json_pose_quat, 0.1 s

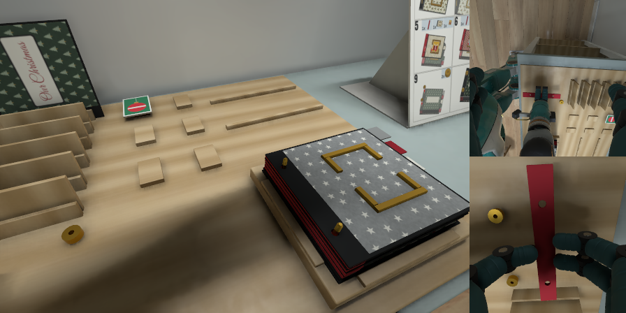R 278 154 64, 0 1 -100, 0 100 1, 14, tips 0 -18 129, 12 13 131, -12 13 131. L 289 343 354, 1 0 -100, 100 0 1, 126, tips 0 75 145, 12 -74 147, -12 -74 147. Base. Head -22 42. Camera 186 -31 245, 69 -28 -67, -37 -93 0
{"right": {"position": [0.278, 0.154, 0.064], "rotation": [0.001, -0.002, -1.000, -0.005], "gripper": 0.014, "thumb": [0.000, -0.018, 0.129], "index": [0.012, 0.013, 0.131], "middle": [-0.012, 0.013, 0.131]}, "left": {"position": [0.289, 0.343, 0.354], "rotation": [0.003, 0.706, 0.708, 0.003], "gripper": 0.126, "thumb": [0.000, 0.075, 0.145], "index": [0.012, -0.074, 0.147], "middle": [-0.012, -0.074, 0.147]}, "base": [0.000, 0.000, 0.000], "head": [-0.384, 0.734]}

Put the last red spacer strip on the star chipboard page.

{"right": {"position": [0.279, 0.106, 0.075], "rotation": [0.003, -0.002, -1.000, -0.003], "gripper": 0.000, "thumb": [0.000, -0.015, 0.127], "index": [0.012, 0.009, 0.129], "middle": [-0.012, 0.009, 0.129]}, "head": [-0.382, 0.733]}
